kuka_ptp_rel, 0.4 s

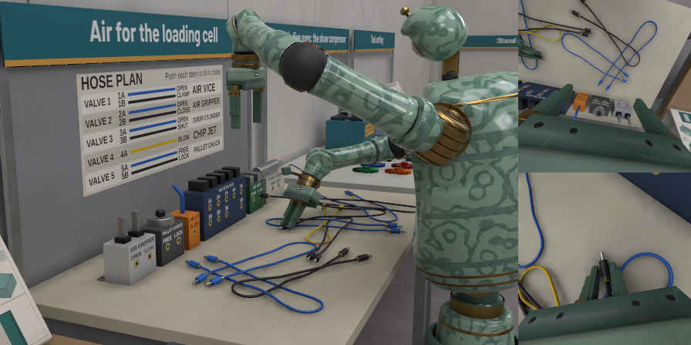R joints 66 45 -73 99 -125 60 -26, 545 -128 16, 28 50 -82, 87 -50 -1, 19. L joints 133 37 -100 84 162 -129 95, 517 218 360, 0 0 -100, 0 100 0, 110. Torso joints 273. Base. Camera -88 1547 532, 39 -90 -20, -92 -40 0

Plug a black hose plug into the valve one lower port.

R: PTP_REL {A1 0.19, A2 -0.09, A3 0.05, A4 -0.20, A5 0.18, A6 0.15, A7 -0.20}
R: GRIP(14.3)
